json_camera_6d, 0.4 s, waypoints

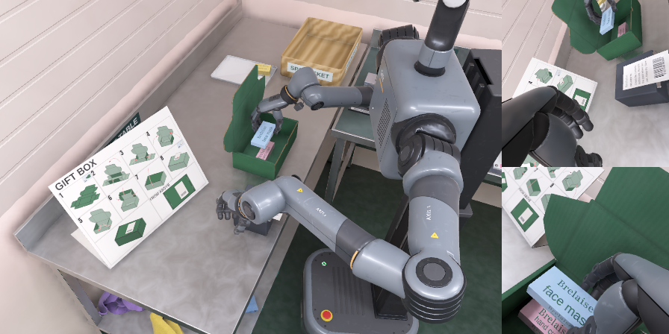R 52 -131 1434, -7 76 65, -98 -19 12, 48, tips 17 14 124, 27 80 125, 6 77 124, -15 74 121. L -41 141 1074, -24 72 65, 31 70 -65, 31, tips 17 -23 124, 26 -70 125, 6 -70 124, -15 -70 121. Base. Camera 1099, 0 -67 -74
{"right": {"position": [0.052, -0.131, 1.434], "rotation": [-0.211, 0.625, -0.751, -0.975, -0.188, 0.118], "gripper": 0.048, "thumb": [0.017, 0.014, 0.124], "index": [0.027, 0.080, 0.125], "middle": [0.006, 0.077, 0.124], "ring": [-0.015, 0.074, 0.121]}, "left": {"position": [-0.041, 0.141, 1.074], "rotation": [0.918, -0.044, 0.393, 0.311, 0.695, -0.648], "gripper": 0.031, "thumb": [0.017, -0.023, 0.124], "index": [0.026, -0.070, 0.125], "middle": [0.006, -0.070, 0.124], "ring": [-0.015, -0.070, 0.121]}, "base": [0.000, 0.000, 0.000]}

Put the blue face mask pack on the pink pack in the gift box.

{"right": {"position": [0.053, -0.108, 1.457], "rotation": [-0.235, 0.621, -0.747, -0.969, -0.207, 0.133], "gripper": 0.034, "thumb": [0.019, 0.028, 0.122], "index": [0.026, 0.070, 0.124], "middle": [0.006, 0.074, 0.123], "ring": [-0.015, 0.073, 0.121]}, "left": {"position": [-0.042, 0.141, 1.074], "rotation": [0.920, -0.039, 0.390, 0.306, 0.695, -0.651], "gripper": 0.031, "thumb": [0.017, -0.023, 0.124], "index": [0.026, -0.070, 0.125], "middle": [0.006, -0.070, 0.125], "ring": [-0.015, -0.071, 0.121]}, "base": [0.000, 0.000, -0.001]}
